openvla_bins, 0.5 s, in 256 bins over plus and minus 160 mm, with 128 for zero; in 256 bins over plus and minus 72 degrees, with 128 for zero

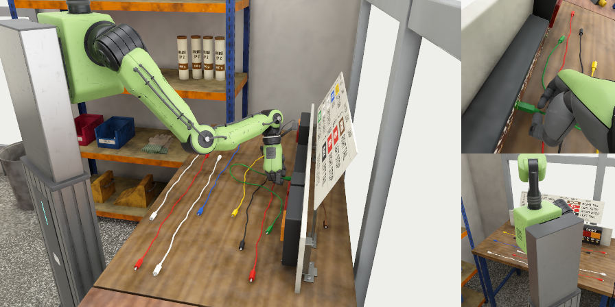R 185 94 1322, 33 72 61, -28 69 -67, 3, tips 18 34 106, 18 60 108, 7 43 75, -10 40 66. Base. Camera 697, 0 -90 -44

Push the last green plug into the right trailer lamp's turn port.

99 127 73 120 131 116 0 127 130 128 128 123 128 128 128 128 128 128 128 128 128 128
